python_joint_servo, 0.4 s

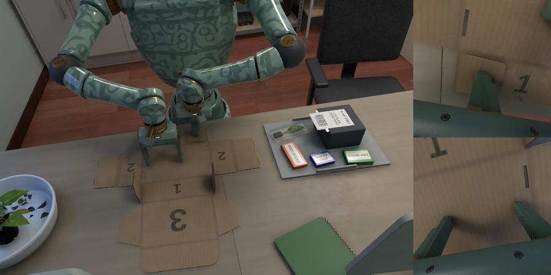R joints 81 22 -94 93 88 -91 97, 512 -64 766, 18 2 -98, 10 -99 0, 94. L joints 86 21 -102 108 96 -89 123, 399 33 770, 0 -6 -100, 11 -99 6, 0. Torso joints 256. Base. Camera 1153 146 1510, -70 -7 -71, -1 100 -8
right.servo_j([1.417, 0.381, -1.640, 1.626, 1.533, -1.589, 1.689])
right.gripper.move(0.094)
left.servo_j([1.492, 0.362, -1.786, 1.886, 1.677, -1.555, 2.153])
left.gripper.move(0.000)
torso.move(0.256)
base.move(0.000, 0.000, 0.000)

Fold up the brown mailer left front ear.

right.servo_j([1.398, 0.369, -1.647, 1.602, 1.512, -1.571, 1.685])
left.servo_j([1.616, 0.404, -1.777, 2.003, 1.798, -1.621, 2.228])
torso.move(0.255)
